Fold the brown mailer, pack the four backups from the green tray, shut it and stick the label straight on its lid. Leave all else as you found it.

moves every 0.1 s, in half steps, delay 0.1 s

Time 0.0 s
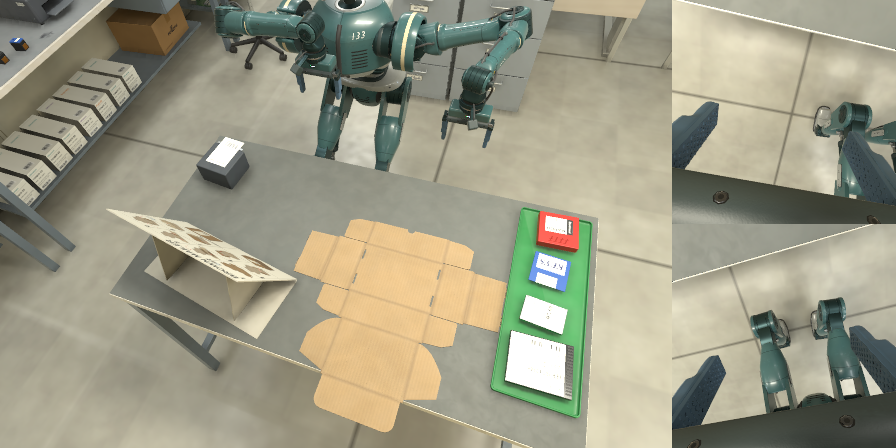C556 R468716515500600499406500535110e402672550 L573736478501600499407501536110e612687542

hold
B501501500
B503504500
B506508500
B510512500
B513516500
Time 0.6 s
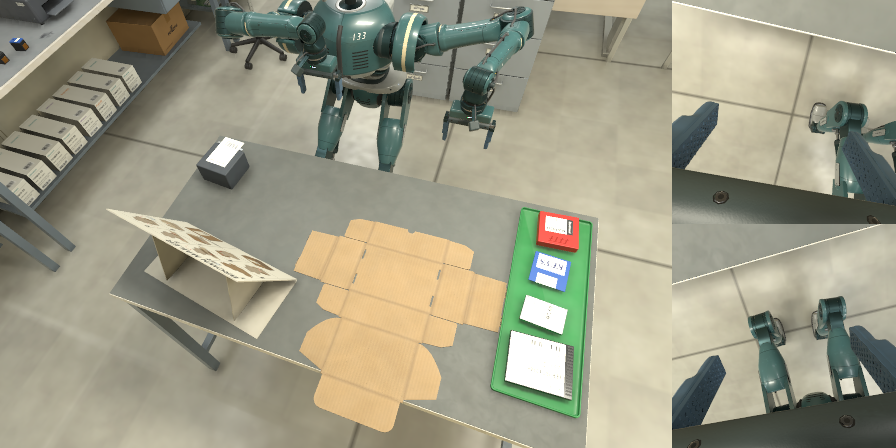C556 R469716513500600499406500535110e403672548 L574735476501600499407501536110e613687540

B515520500
B518523501
B521525501
B523528500
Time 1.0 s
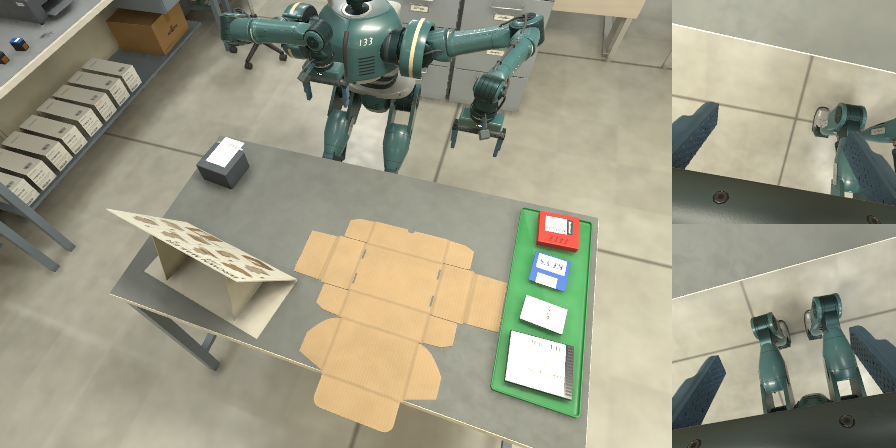C556 R475716504500600499406500535110e409672539 L580735467501600499407501535110e619687531

B524531500
B526533501
B528535501
B529536500
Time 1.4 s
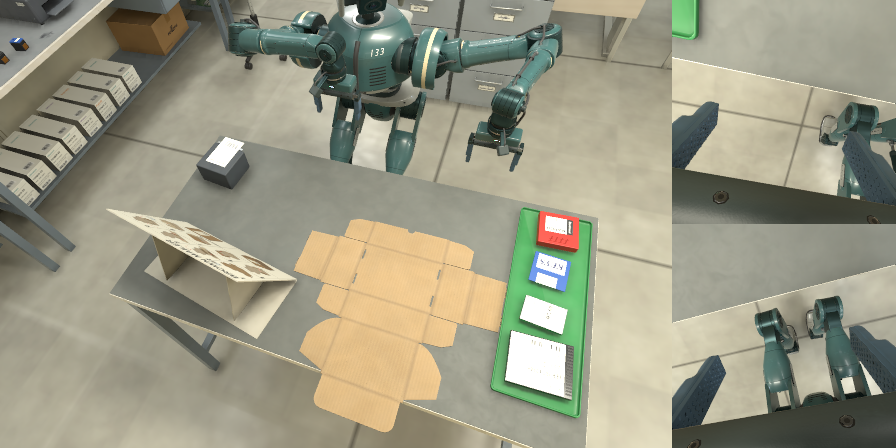C556 R483716489500600499406500535110e418672524 L589735452501600499406501535110e628687516

B529537500
B529537501
B530537501
B530537500
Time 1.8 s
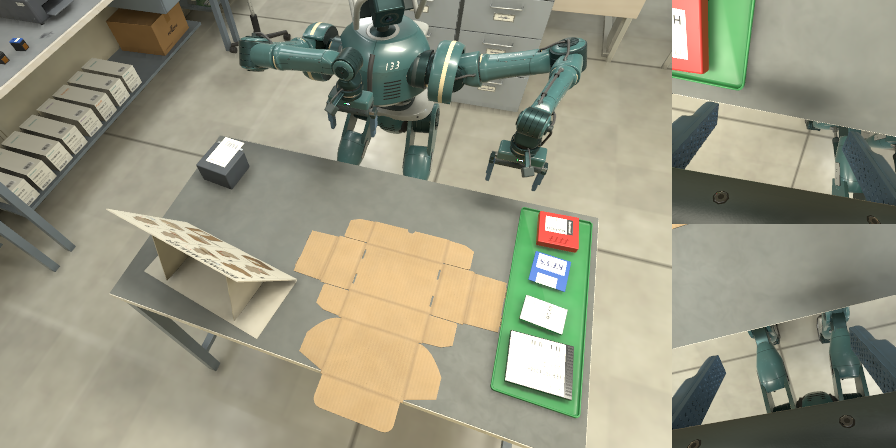C556 R494716471500600499406500535110e428672506 L600736434501600499406501535110e639687498

B529536500
B528535501
B526533501
B525531500
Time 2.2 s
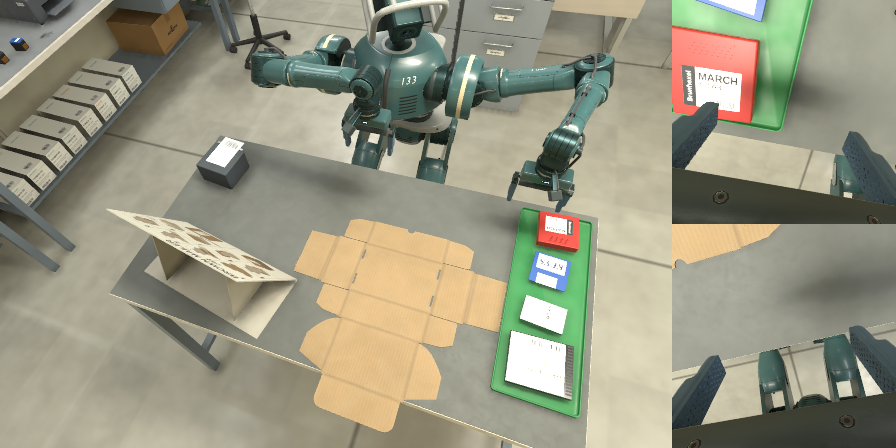C556 R505716453500600499406500535110e439672488 L611736417501600499406501535110e649687481

B523529500
B521527501
B518524501
B516520500
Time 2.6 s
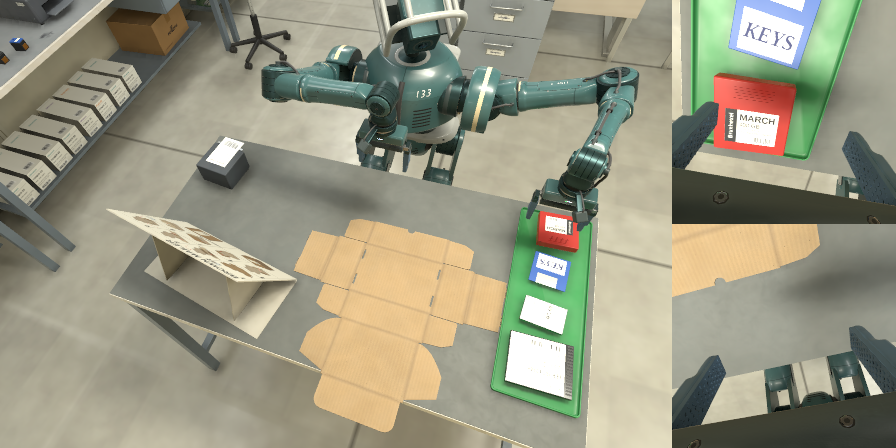C556 R514716438500600499406500535110e448672473 L620736402501600499406501535110e658687466

B513516500
B510512500
B507509500
B504505500
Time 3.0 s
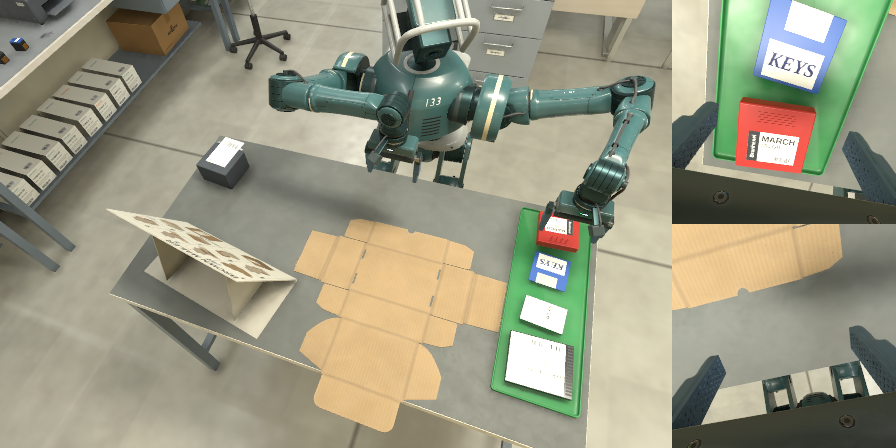C556 R519716430500600499406500535110e453672465 L625736394500600499406501535110e663687458

hold
hold
hold
hold
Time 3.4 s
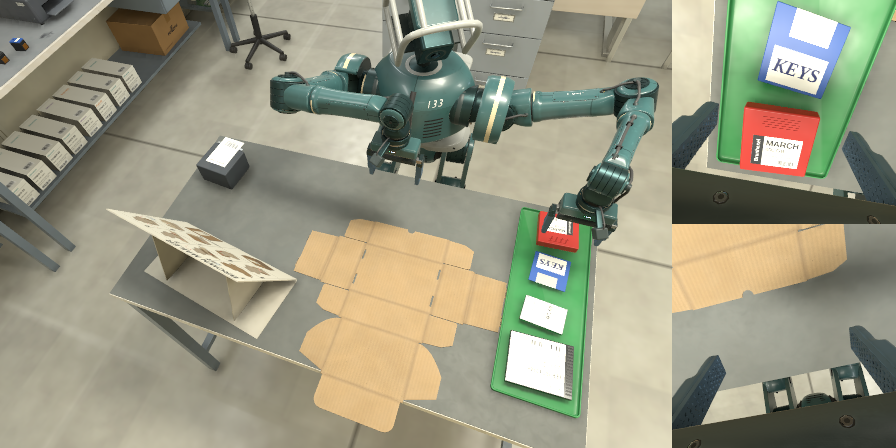C556 R520716429500600499406500535110e454672464 L625735393501600499406501535110e664687457

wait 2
L498504499499504502500
L497508498499508506500
L495512497499512509500e508528498
L490516494498516511500e510540495
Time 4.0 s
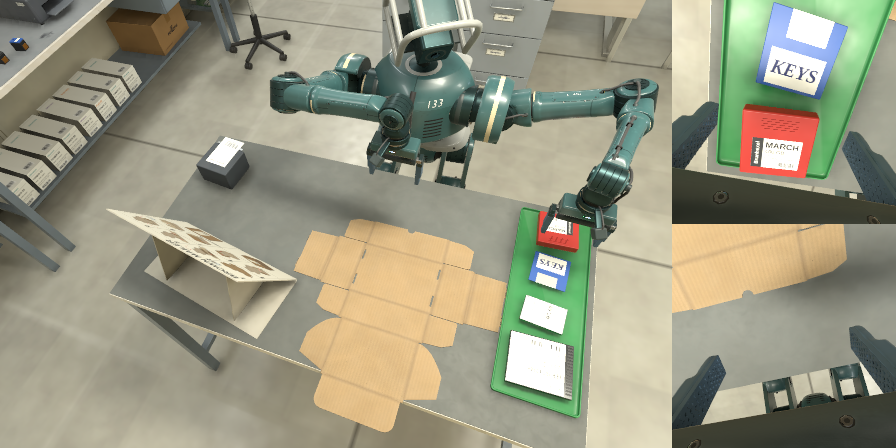C556 R520716429500600499406500535110e454672464 L625736393499600499407499538110e665688457

L484522492497520512500e510546492
L477524491495526516500e507552488
L468526488494530517500e504560481
L455526485493534519500e499564474
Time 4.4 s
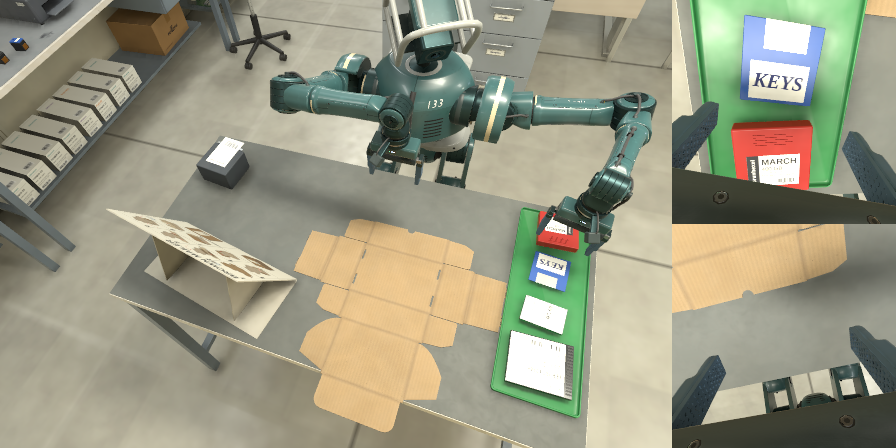C556 R520716429500600499406500535110e454672464 L622741391488599498415491552110e667698455

L443526482491538518500
L432522480490538520500e485570458
L422518478491536518500e478562452
L415514479495530516500e469548446
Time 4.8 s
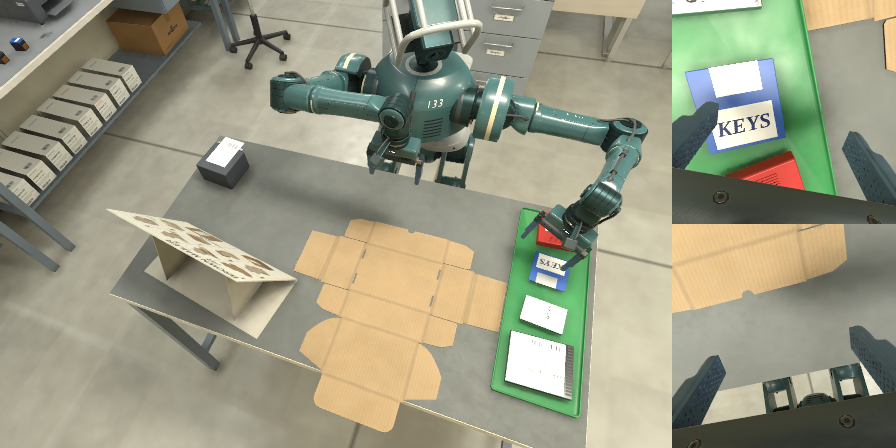C556 R520716429500600499406500535110e454672464 L610746387473596497435484574110e665713448

L412508479499520513500e461540441
L412508484505510510500e456530441
L414506488511498504500e454516442
L417500490514488499500e449504441
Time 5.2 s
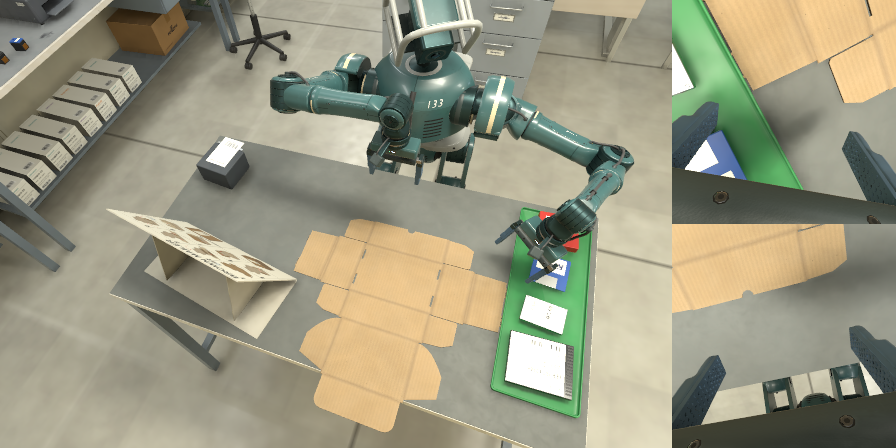C556 R520716429500600499406500535110e454672464 L591749383463593502450478584110e656723435

L422498490518482494500e446490442
L428496492518478490500e448480447
L436492494514476485500e447472452
L443488494510476480500e449464457
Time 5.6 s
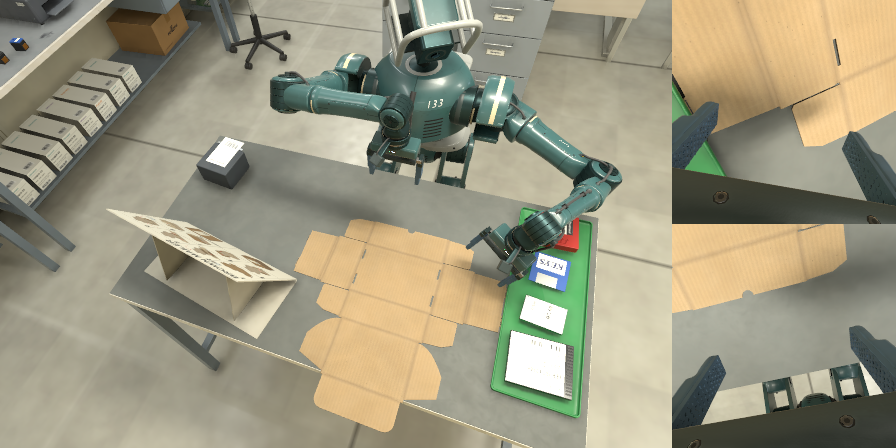C556 R520716429500600499406500535110e454672464 L573749381466593510439470573110e644721422

L450484493505476480500e450460463
L459482491503474479500e452454467
Re502500501 L466482491501474479500e454450475
L473480491496476479500e462452482
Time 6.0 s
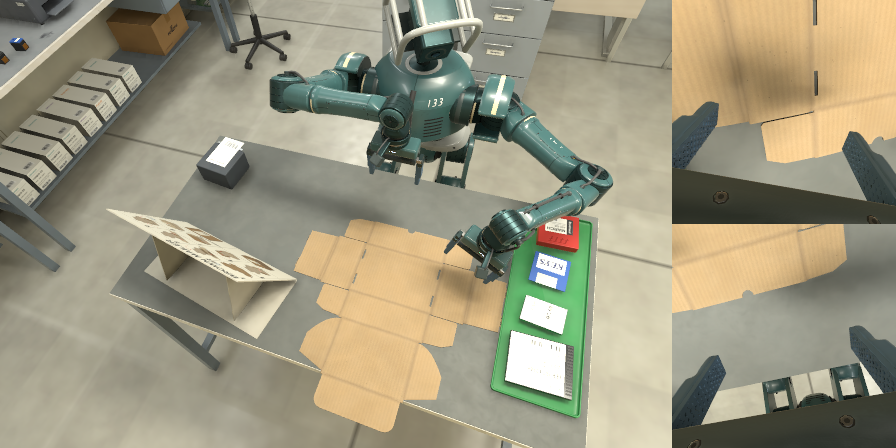C556 R520716429500600499406500535110e454671464 L562745379479597510422477558110e633712414

Re500504500 L480478490494478480500e463452487
L486480489494480482500e467452492
L490482489495482485500e473462495
L495482490493484489500e480468498
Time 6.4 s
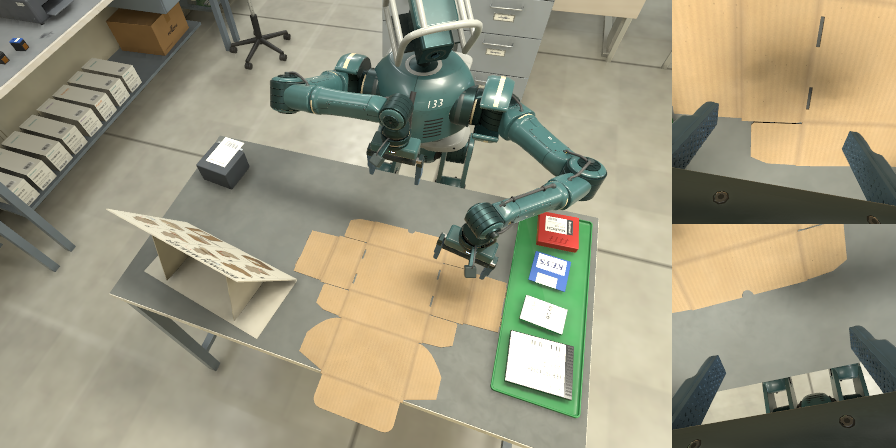C556 R520716429500600499406500535110e454672464 L557741377493600505410491543110e625701410

L497486493494488491500e487478499
L499490495494492494500e491486499
L499496497498496496500e497494501
Le497494501
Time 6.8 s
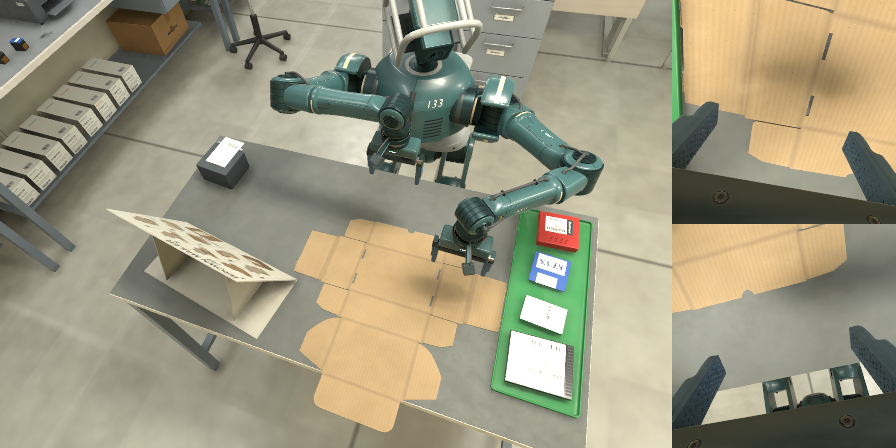C556 R520716429500600499406500535110e454672464 L557738375500600500406500534110e621696410

hold
hold
R479512485500500500460 L500500500500500500460
R457526467500500500460 L500500500500500500460
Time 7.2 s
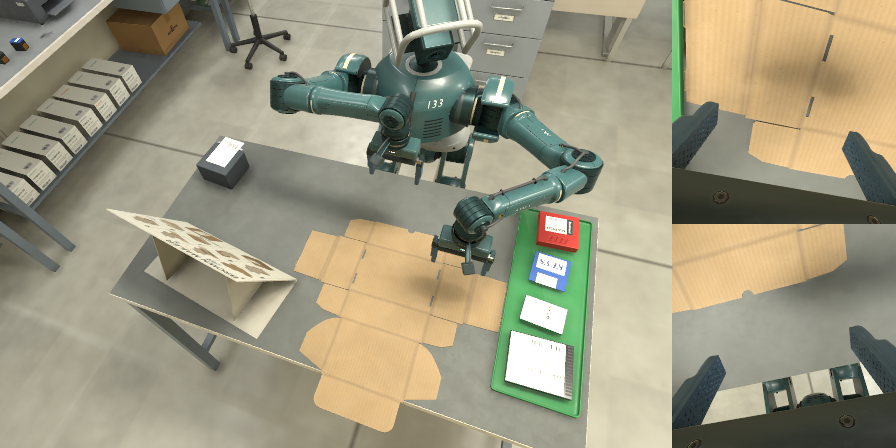C556 R520716429500600499406500535110e454672464 L556738375500600500406500534110e621695410

R436540452500500500460 L500502500500500500460
R425546443500500500460 L500502500500500500460
R420550440500500500460 L500500500500500500460
R419550437500498500460e473532502 L500500500500500500460
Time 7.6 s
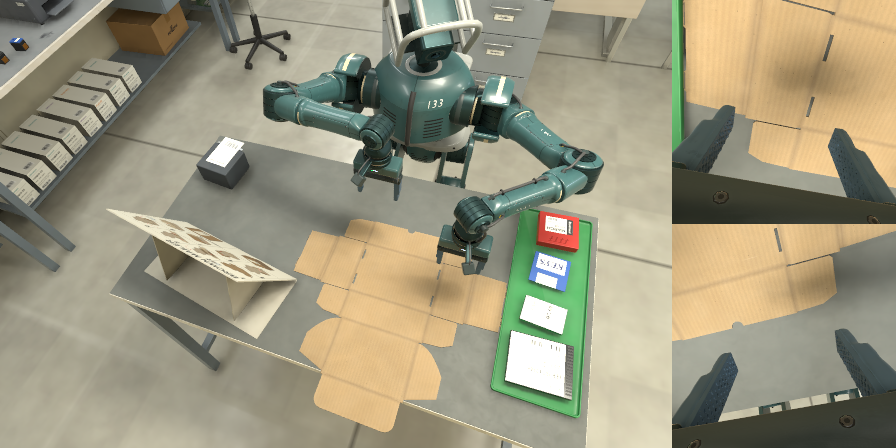C556 R507724419500600500406500535082e447679464 L557738375500600500406500534079e621695410

R420548440500498500460 L500500500500500500460
R425544443500500500460 L500500500500500500460
R441536455500500500460 L500500500500500500460
R459526468499500502460 L500500500500500500460
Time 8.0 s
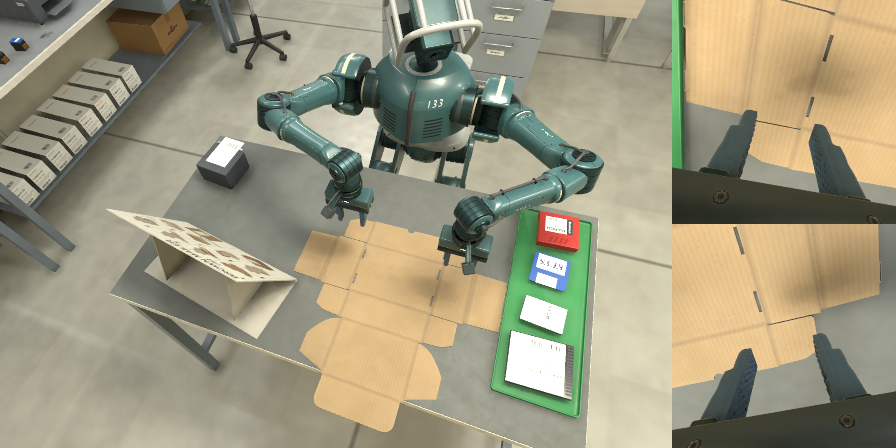C556 R489735405500600500406500534046e442687463 L556738375500600500406500534043e621695410

R479512485499500502463 L500500500500500500466
hold
hold
hold
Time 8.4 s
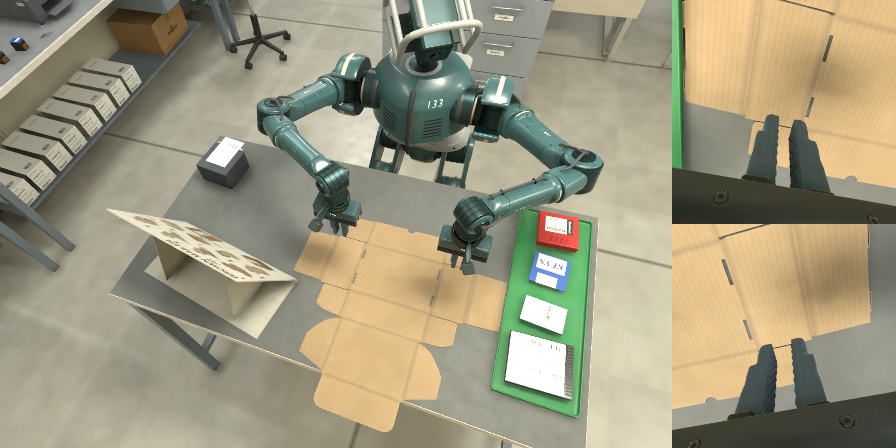C556 R483738401500600500406500534010e441689463 L556738375500600500406500534007e621695410

R503528499 L504528500
R504560498 L506556501
R505578496 L507574500500498500500
R505578499 L510576499
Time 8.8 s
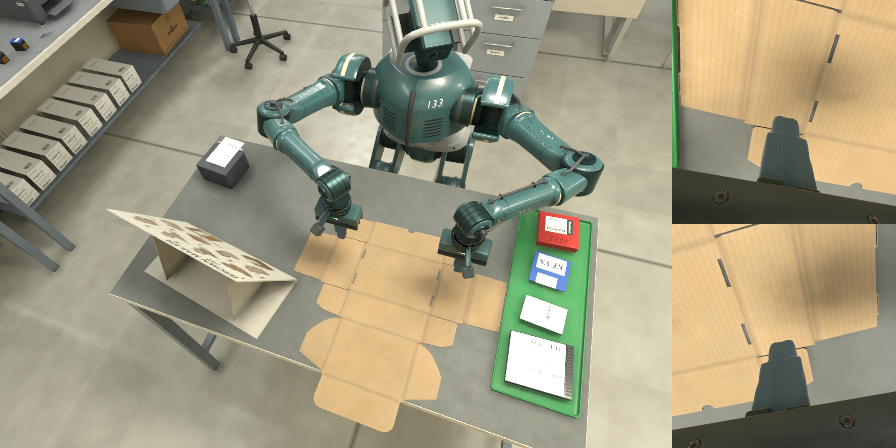C556 R484745401500600500406500534000e440692462 L557744375500600500406500534000e622698410

R504572500 L509570501
R503562499 L504560500
R501550498e499518497 L503548499
R502538501e502508497 L502536501
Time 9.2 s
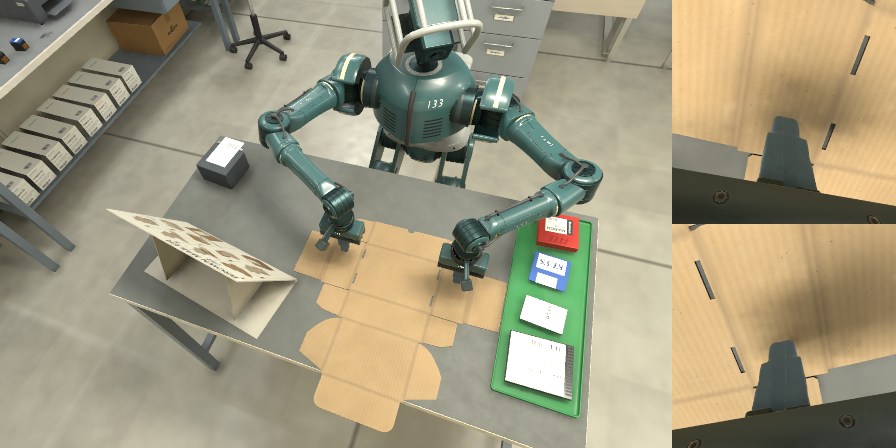C556 R485760401500600500406500534000e440700461 L559760375500600500406500533000e624705410

R500524504e497508501 L500524504
R497518510 L495518509
R488518523 L488520523
R482518538 L481520540
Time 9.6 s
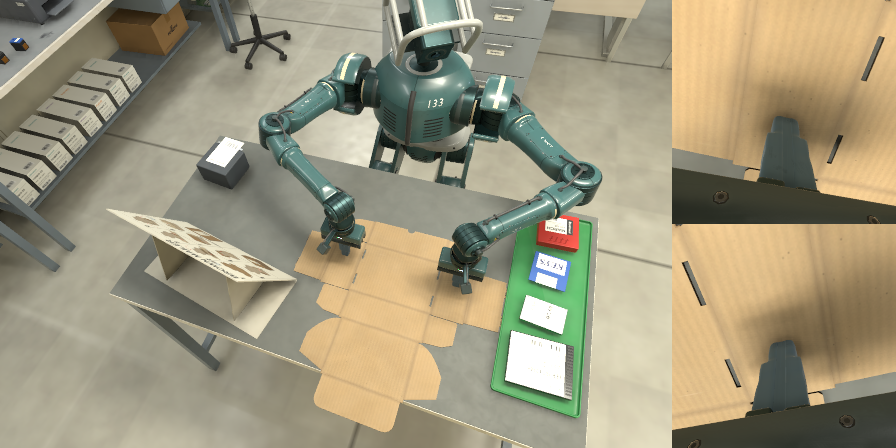C556 R485765401500600498406501533000e439701461 L559763375500600498405500533000e625706410

R474518550 L473520552e498502499
R470518557 L469520559e490496497
R467518562 L468520560e489502496
R467518562 L468520560e487508494
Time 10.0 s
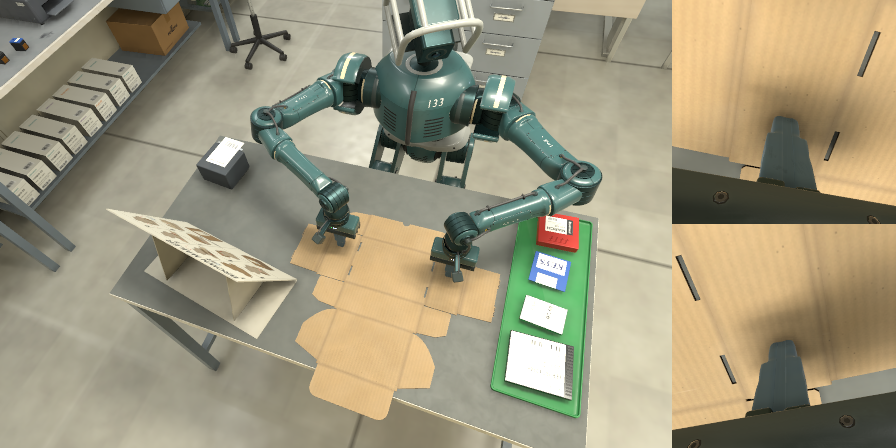C556 R481764410500600498406501533000e432700468 L554763384500600498405501532000e624705409

R467520562 L469520563e487506494
R468520560 L469520563
R472518553 L472520553504502500500
R477518542 L477518542
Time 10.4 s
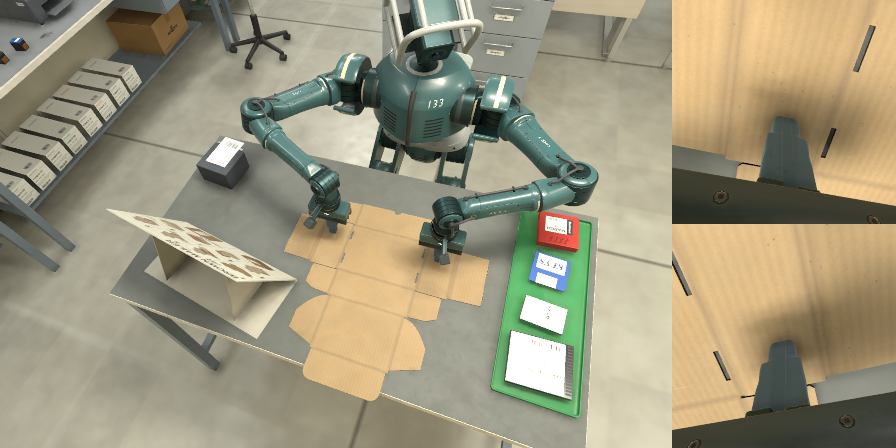C556 R475765422500600498406501533000e424700478 L548763395500600498405501533000e621705409

R484510530 L485512533
R489500522 L490500520
R496476511 L494478510
R506452506 L492452502503500502500
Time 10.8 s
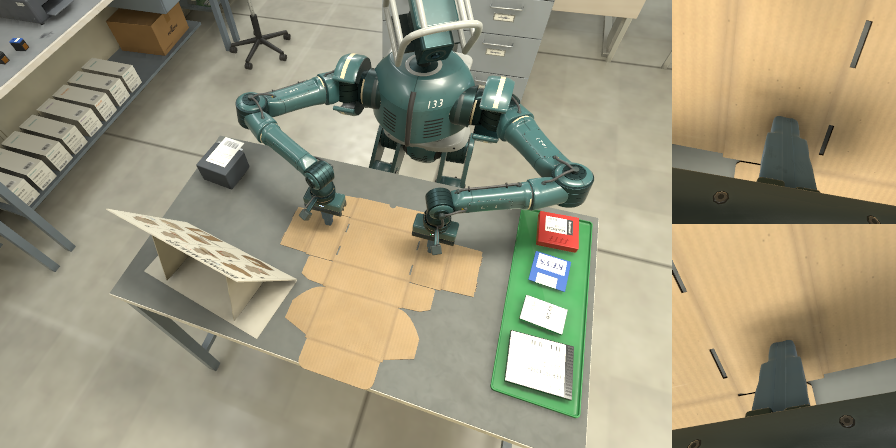C556 R471764428500600500406501533000e421701483 L545763401500600499406500533000e619705408

R532448512 L476446493502500508500
R560458525e519466481 L455456485503500514500
R581468533 L442466479507500516500
R590474536 L435472480507500519500
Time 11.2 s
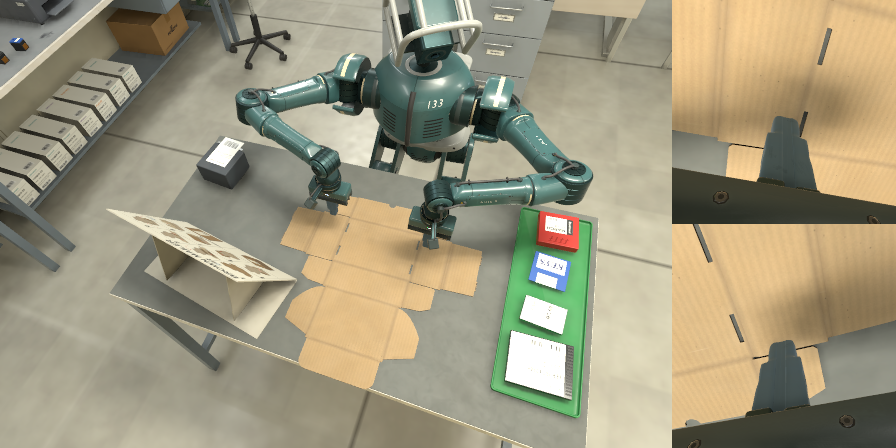C556 R478754431500600500406500534000e423695482 L540753400495600501406494533000e616702407

R590476536500500500500 L435476480506500520500
R592476537 L436474478506500520500
R592476537 L435472477506500520500e468498495
R589478535500500500500 L437474481506500520500e464500494
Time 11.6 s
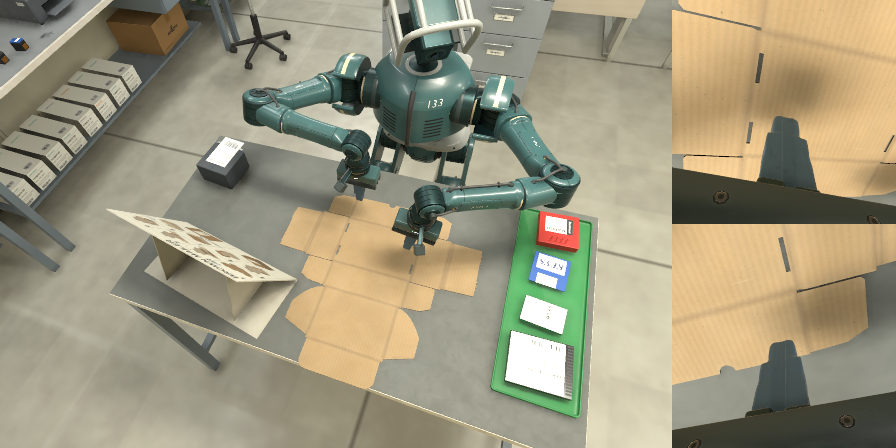C556 R499749439500600500406500534000e431689473 L525747395480598507408479533000e609702405

R572482527 L449478483506498518500e470500496
R553488520 L463486487504498512500
R529494510 L481492493
L494498499
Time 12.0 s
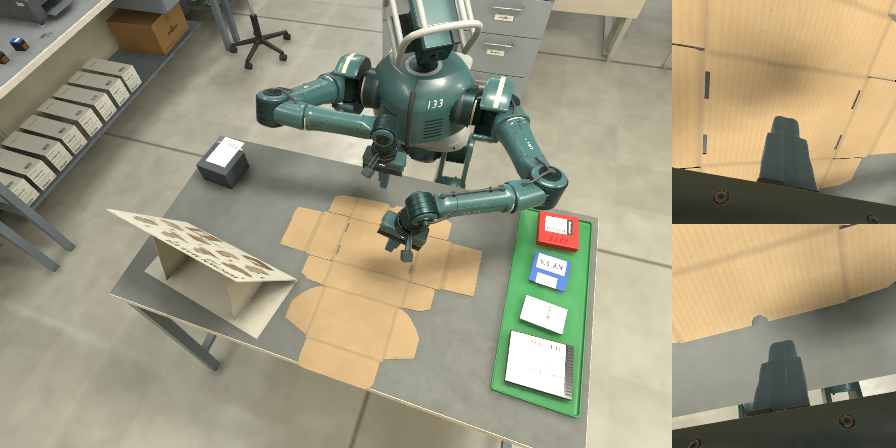C556 R515745446499600500406499534000e442684465 L514742391468594511411466531000e602702405

R500500500
hold
R500500500500502500500 L500502500
R500506500500514500500e501492503 L500506500
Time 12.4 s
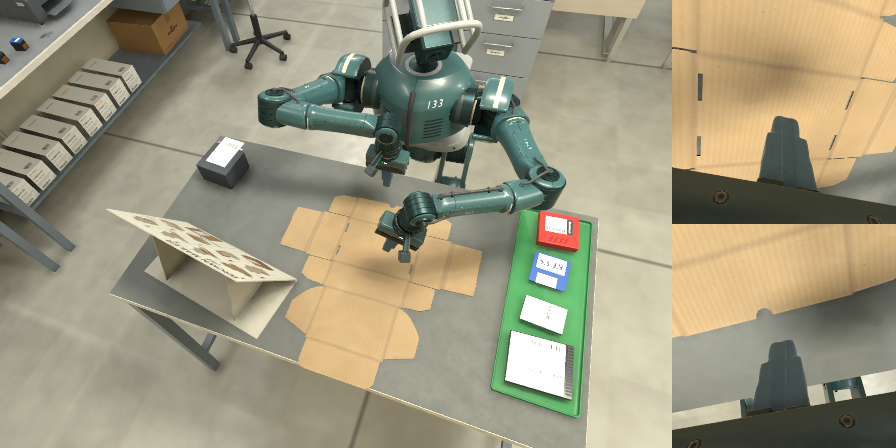C556 R516744446500600500406500534000e443683464 L513741391468594511411466531000e601702405

R499512502500528500500 L499514502
R498518503500546500500 L498520503
R499522502500560500500 L498524503
R499524502500566500500 L500526504
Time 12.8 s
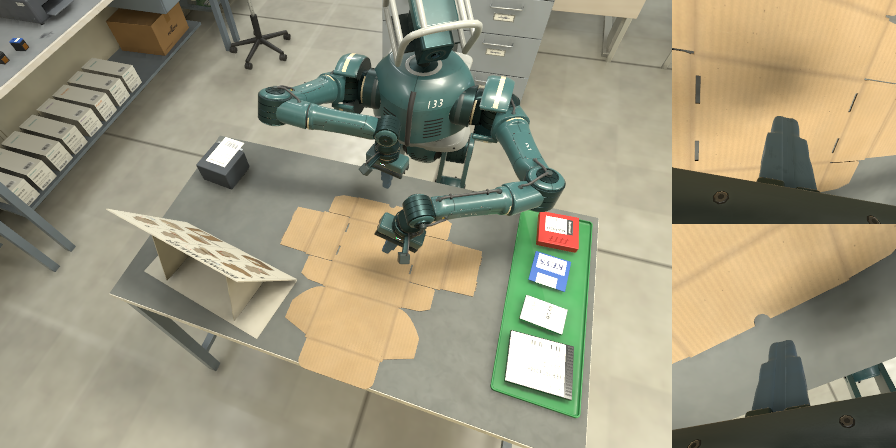C556 R516747447500600500419500558000e443682465 L513745392468594511411466531000e602703404

R501524503500568500500 L499528506
R500524504498568499500e505488503 L497528505499498502500
R500526504499570502500e509484501 L497528505
R500526504500570500500e510490499 L499526506
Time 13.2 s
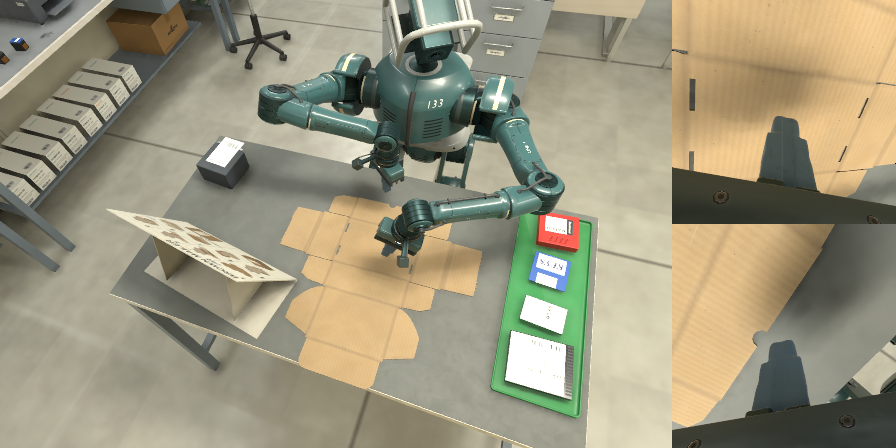C556 R515753447500600500459500591000e444681465 L512751393467594511411466530000e602706404

R498524503500570500500 L500528504
R498524503500566500500 L498526503
R501522503498560499500 L498524503500498500500
R501518503500550500500 L498522503
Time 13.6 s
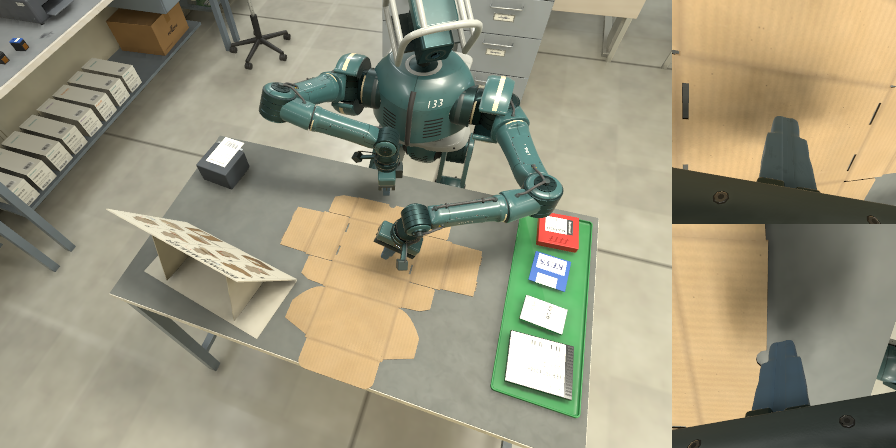C556 R515758448500600500509500600000e446679464 L512757394467594511411465530000e602709404

R499516502500536500500 L498518503
R500518500500518500500 L499522502
R500522500500506500500 L500530500
R498524499 L500532500
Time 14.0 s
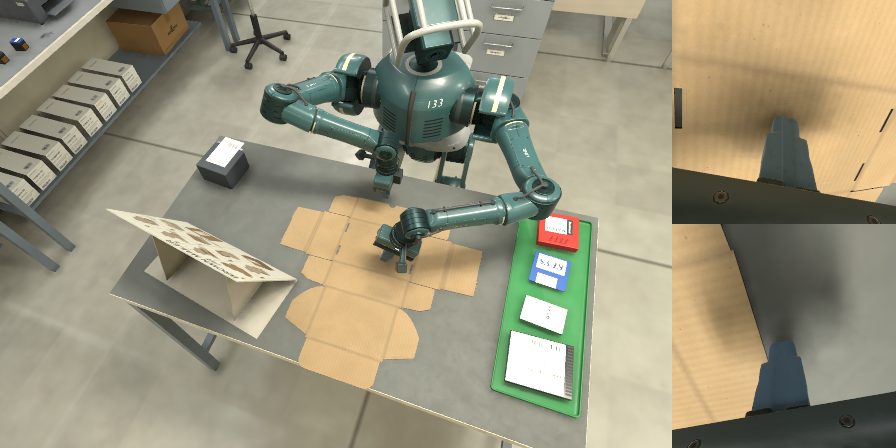C556 R515762448500600500531500595000e447679464 L512762394467594511411465529000e602711404

R498520499 L500530500
R501512498 L502530501
L502530501
hold
hold
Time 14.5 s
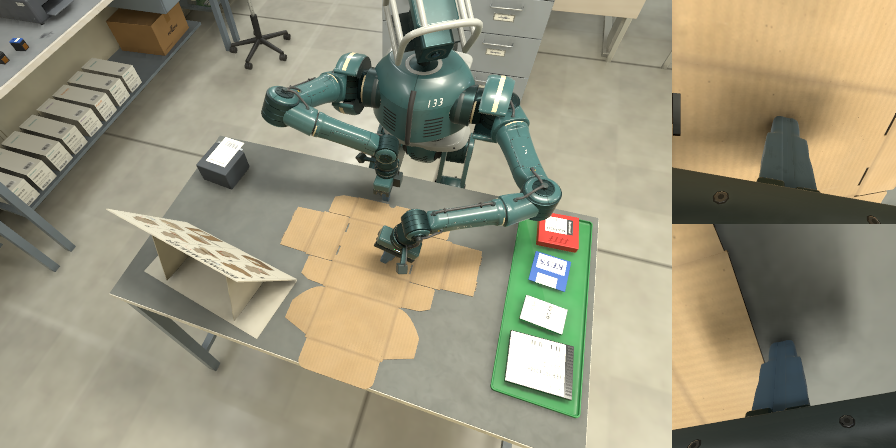C556 R515765449500600500532500595000e447681462 L512763394466593510411465530000e603713404

R495506485
R492506474
R492502474
R494496482
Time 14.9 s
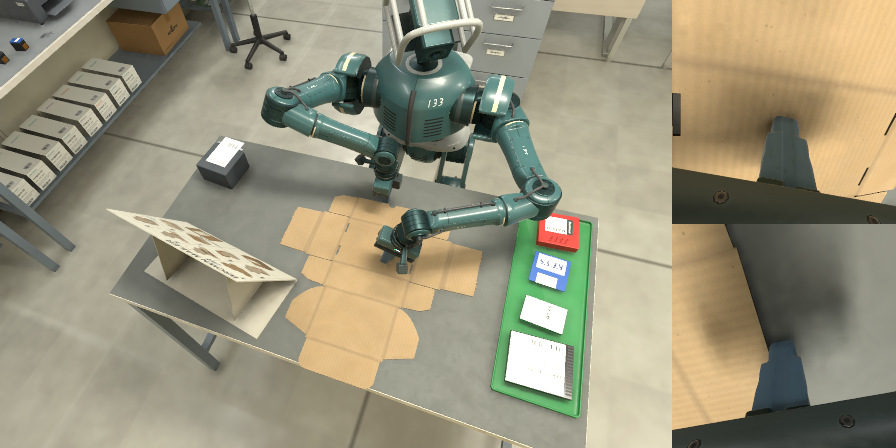C556 R515765446500600500531500595000e447682462 L512763394466593510411464530000e603713404

R496482488493500503500e504478509
R496464488485500505500e506462518
R495454481474502508500e508454521 L502530501
R492452474468502511500e513448524
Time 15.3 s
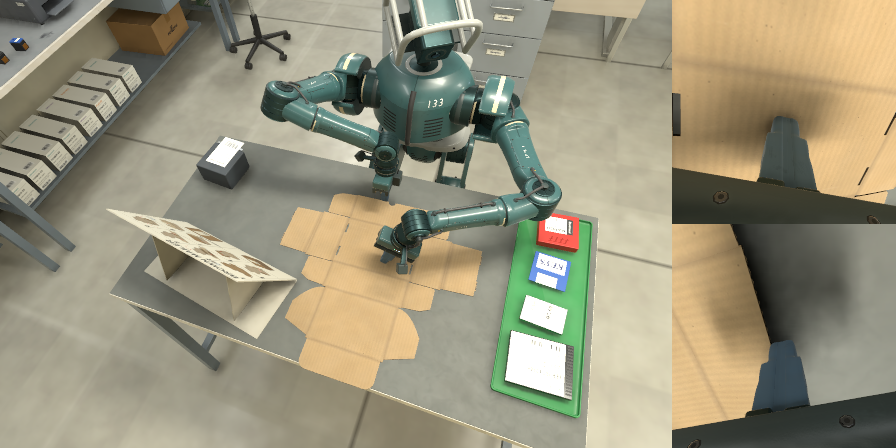C556 R514760445498600494532506595000e447678464 L512763394466593510411464529000e603713404

R489452463465500512500e515450525
R486456454465500512500e514458523
R482466445465500512500e514468515
R478478440468496511500e507480511
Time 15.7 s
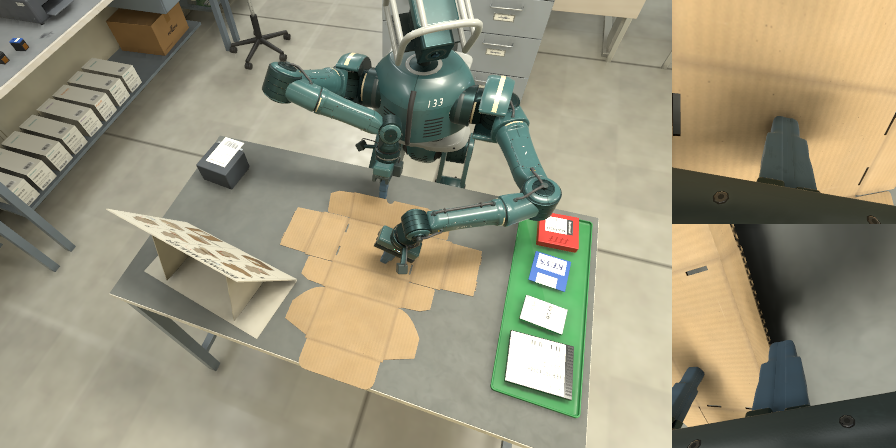C556 R512751439490595469530532590000e450668469 L512763394466593510411464529000e603713404

R469494446484478507500e479502515
R460504455500458507500
R449518460506448509500
R451520461504446509500
